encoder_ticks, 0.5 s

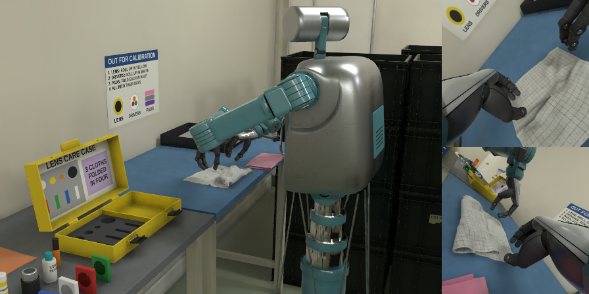R joints 60 64 -91 109 43 3 16, 456 -162 873, 31 38 -87, 50 72 49, 27, tips 15 26 125, 21 68 126, 4 68 126. L joints 67 19 -83 102 32 -85 76, 468 17 875, -11 1 -99, -99 9 11, 29, tips 15 -25 124, 21 -69 125, 4 -69 125. Torso joints 325. Base. Camera -439 1684 1462, 44 -86 -26, -89 -46 1
2725,2771,1008,3289,2537,2077,2228,27,15,26,125,21,68,126,4,68,126,2808,2261,1103,3207,2417,1081,2915,29,15,-25,124,21,-69,125,4,-69,125,325,0,0,2048

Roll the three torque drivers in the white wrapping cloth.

2577,2726,1261,3358,2459,1772,2330,31,15,24,125,21,70,126,4,70,126,2821,2270,1119,3185,2435,1098,2885,36,15,-21,124,21,-72,125,4,-72,125,325,0,0,2048
